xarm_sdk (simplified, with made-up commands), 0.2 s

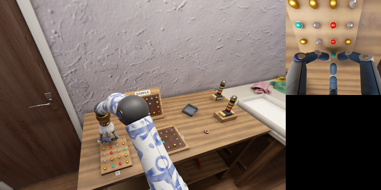R 560 166 44, -1 -1 -100, 52 86 -1, 25, tips 0 -21 133, 18 10 132, -17 10 133. Base. Camera 23 123 729, 78 -26 -57, -32 -95 0
arm.set_servo_cartesian([559.7, 166.4, 43.8, -179.6, -0.1, 148.9])
arm.set_gripper_position(148)
arm.move_thumb(0.0, -20.8, 133.0)
arm.move_index(17.7, 9.8, 132.5)
arm.move_middle(-17.4, 9.9, 132.7)
base.move(0.0, 0.0, 0.0)

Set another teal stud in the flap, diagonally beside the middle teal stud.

arm.set_servo_cartesian([560.1, 166.4, 25.6, -179.6, -0.1, 148.9])
arm.move_thumb(0.0, -20.1, 132.5)
arm.move_index(17.5, 9.8, 132.1)
arm.move_middle(-17.4, 10.1, 132.4)
base.move(0.1, -0.2, 0.0)
